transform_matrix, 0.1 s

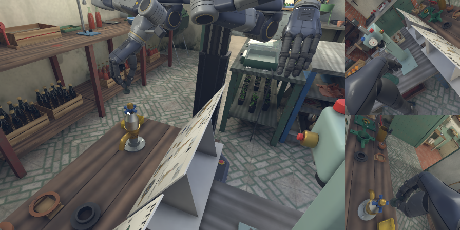R 533 -155 264, 0 0 -100, 83 -56 0, 1, tips 15 38 124, 24 56 125, 6 53 124, -10 43 58, -22 41 53. L 422 293 374, 0 0 -100, -100 0 0, 96, tips 15 12 123, 21 -106 124, 4 -106 125, -13 -107 122, -28 -104 102. Base. Camera 1022 224 546, -76 -32 -56, -41 91 4
right matrix: 0.564 0.826 0.001 0.533 0.826 -0.564 0.001 -0.155 0.001 0.001 -1.000 0.264; gripper: 0.001; thumb: 0.015 0.038 0.124; index: 0.024 0.056 0.125; middle: 0.006 0.053 0.124; ring: -0.010 0.043 0.058; little: -0.022 0.041 0.053
left matrix: 0.000 -1.000 -0.003 0.422 -1.000 0.000 0.001 0.293 -0.001 0.003 -1.000 0.374; gripper: 0.096; thumb: 0.015 0.012 0.123; index: 0.021 -0.106 0.124; middle: 0.004 -0.106 0.125; ring: -0.013 -0.107 0.122; little: -0.028 -0.104 0.102
base: 0.000 0.000 0.000

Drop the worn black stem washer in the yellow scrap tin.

right matrix: 0.557 0.831 0.000 0.493 0.831 -0.557 0.001 -0.181 0.001 0.000 -1.000 0.246; gripper: 0.000; thumb: 0.016 0.044 0.122; index: 0.023 0.052 0.124; middle: 0.006 0.051 0.124; ring: -0.011 0.043 0.058; little: -0.021 0.041 0.052
left matrix: 0.000 -1.000 -0.003 0.422 -1.000 0.000 0.002 0.293 -0.002 0.003 -1.000 0.374
